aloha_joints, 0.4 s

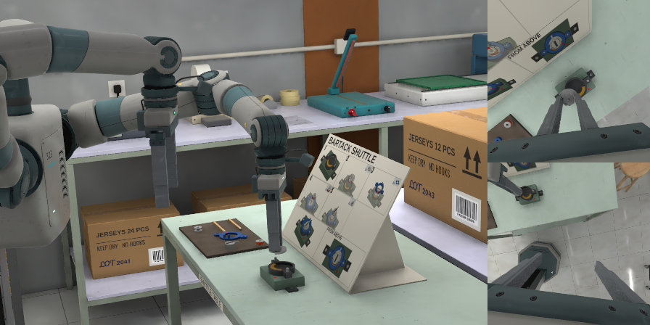R joints -13 131 30 118 -49 81 -139, 440 -350 289, 0 0 -100, 0 -100 0, 128. L joints 103 3 -104 76 -73 77 62, 642 -87 83, 1 -5 -100, -14 -99 5, 31. Torso joints 634. Base. Camera 656 -1824 694, -4 97 -23, 100 3 -5
[1.803, 0.054, -1.818, 1.327, -1.283, 1.350, 1.083, 0.24, -0.232, 2.293, 0.530, 2.062, -0.857, 1.416, -2.427, 1.00, 0.634, 0.000, 0.000, 0.000]

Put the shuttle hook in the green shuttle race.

[1.778, -0.013, -1.838, 1.237, -1.281, 1.329, 1.250, 0.00, -0.233, 2.294, 0.531, 2.062, -0.856, 1.416, -2.426, 1.00, 0.634, 0.000, 0.000, 0.000]
